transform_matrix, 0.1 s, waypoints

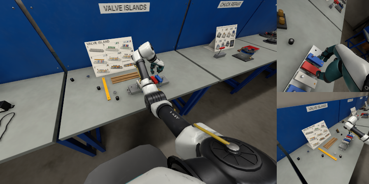R 587 -401 139, 0 0 -100, 2 -100 0, 36, tips 15 21 124, 24 72 125, 6 73 125, -10 40 66, -21 39 60. Base. Head -23 46. Camera 89 -35 571, 61 -27 -74, -39 -92 2
matrix: 1.000 0.019 -0.003 0.587 0.019 -1.000 -0.005 -0.401 -0.003 0.005 -1.000 0.139; gripper: 0.036; thumb: 0.015 0.021 0.124; index: 0.024 0.072 0.125; middle: 0.006 0.073 0.125; ring: -0.010 0.040 0.066; little: -0.021 0.039 0.060
base: 0.000 0.000 0.000
head: -0.402 0.795

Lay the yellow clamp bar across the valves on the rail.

matrix: 1.000 0.005 -0.004 0.587 0.005 -1.000 -0.006 -0.402 -0.004 0.006 -1.000 0.139; gripper: 0.037; index: 0.024 0.073 0.125
base: 0.001 0.004 0.000
